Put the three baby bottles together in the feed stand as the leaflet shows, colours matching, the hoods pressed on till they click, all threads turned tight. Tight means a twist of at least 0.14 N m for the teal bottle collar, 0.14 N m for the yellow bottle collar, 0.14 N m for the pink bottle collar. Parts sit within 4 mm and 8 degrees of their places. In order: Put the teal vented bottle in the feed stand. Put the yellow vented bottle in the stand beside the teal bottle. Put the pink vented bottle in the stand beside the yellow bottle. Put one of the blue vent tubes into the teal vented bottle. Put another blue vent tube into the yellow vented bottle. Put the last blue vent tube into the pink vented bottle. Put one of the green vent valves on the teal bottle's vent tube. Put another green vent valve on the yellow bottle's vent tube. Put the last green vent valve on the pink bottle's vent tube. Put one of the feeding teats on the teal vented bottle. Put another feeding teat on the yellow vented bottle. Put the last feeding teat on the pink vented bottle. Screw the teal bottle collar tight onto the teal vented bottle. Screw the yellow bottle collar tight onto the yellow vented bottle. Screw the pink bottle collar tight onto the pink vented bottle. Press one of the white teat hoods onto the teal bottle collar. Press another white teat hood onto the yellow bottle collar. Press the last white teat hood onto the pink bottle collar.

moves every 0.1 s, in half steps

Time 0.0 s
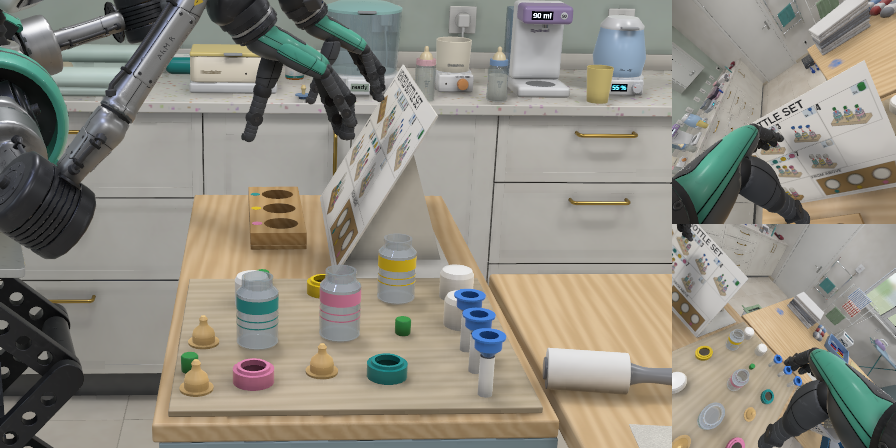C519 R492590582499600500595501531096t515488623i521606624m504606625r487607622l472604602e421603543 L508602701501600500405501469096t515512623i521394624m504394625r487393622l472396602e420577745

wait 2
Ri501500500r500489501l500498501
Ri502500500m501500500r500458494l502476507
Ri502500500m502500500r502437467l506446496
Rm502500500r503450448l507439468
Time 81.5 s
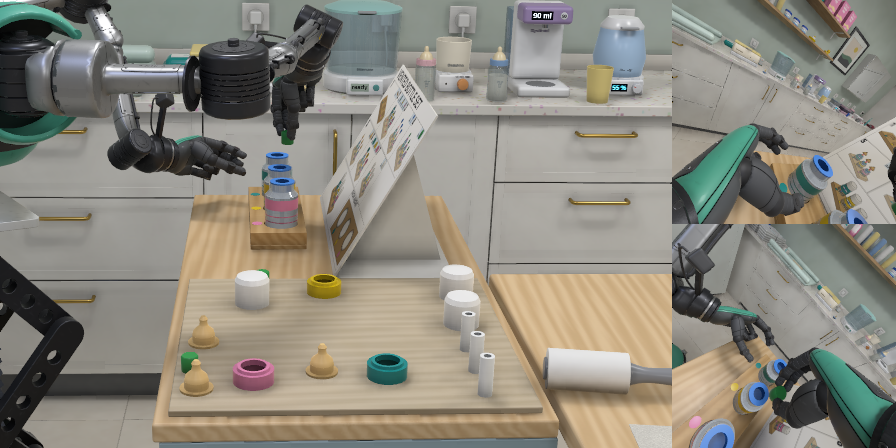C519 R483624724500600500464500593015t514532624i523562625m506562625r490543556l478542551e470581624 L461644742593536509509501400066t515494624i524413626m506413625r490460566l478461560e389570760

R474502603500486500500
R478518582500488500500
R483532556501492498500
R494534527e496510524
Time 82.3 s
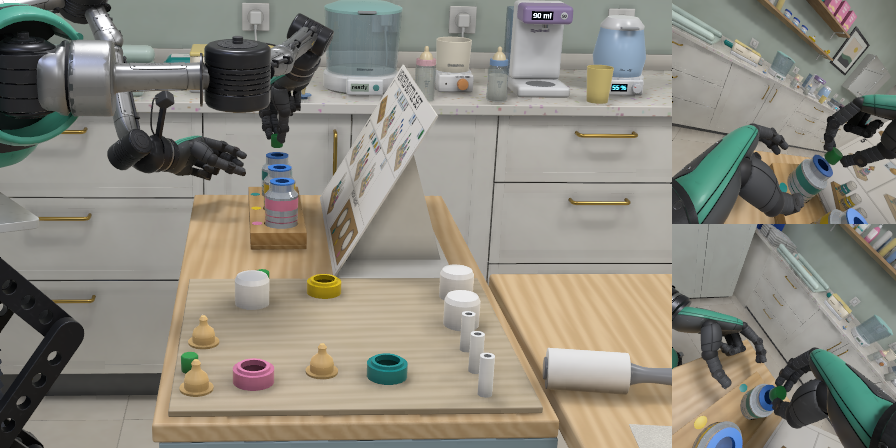C519 R478631743500600500456500590015t514532624i523562625m506562625r490543556l478542551e468584643 L461645742593536508509501400066t515494624i524413626m506413625r490460566l478461560e389570760

R500500500
hold
hold
hold
R500500500
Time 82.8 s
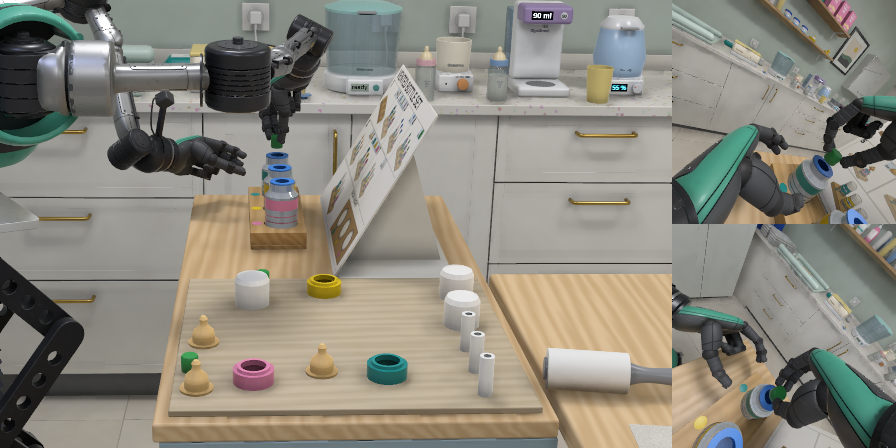C519 R478631743500600500456500590015t514532624i523562625m506562625r490543556l478542551e469584642 L461644742593536509509501400066t515494624i524413626m506413625r490460566l478461560e389570760

hold
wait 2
R500510500503500499500
R500520500
R501526498
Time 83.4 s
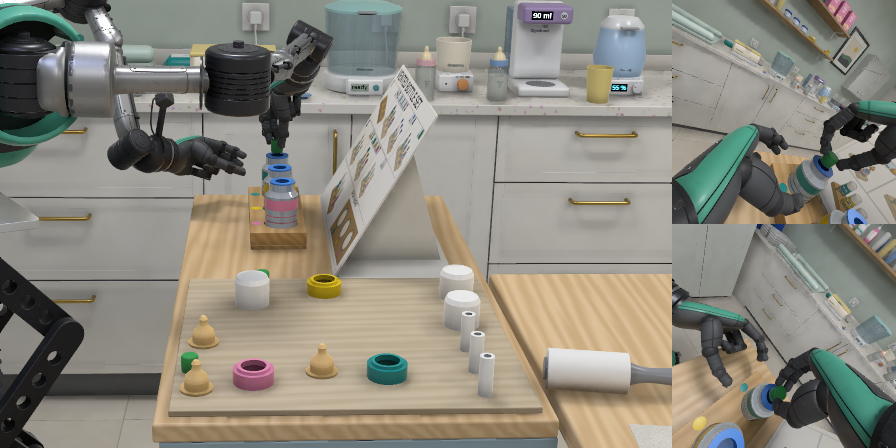C519 R478634743500600501456499590015t514532624i523562625m506562625r490543556l478542551e469586642 L461644742593536508509501400066t515494624i524413626m506413625r490460566l478461560e389570760

R501522498
R500518500
R500512500
R500508500
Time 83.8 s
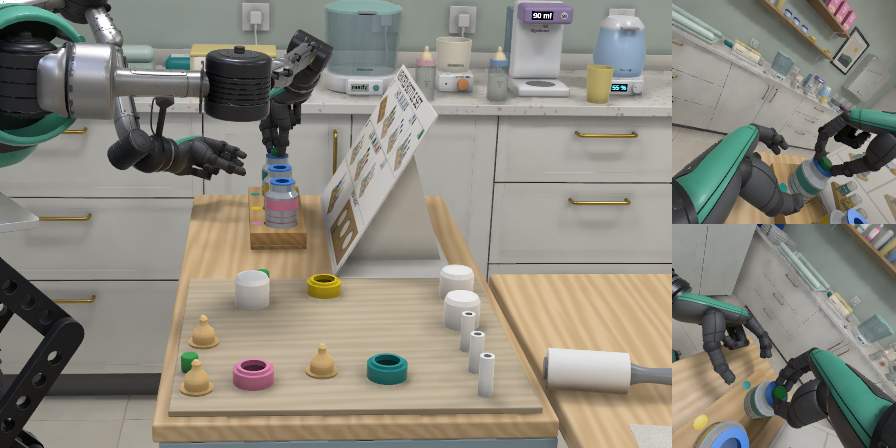C519 R478637743501600501456499590015t514532624i523562625m506562625r490543556l478542551e469588642 L461644742593536508509501400066t515494624i524413626m506413625r490460566l478461560e389570760

R500502500
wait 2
Rt500504499i500498500m500498499
R500504500t501500500i500500501m500499500
Rt500499500i500501500m500501500
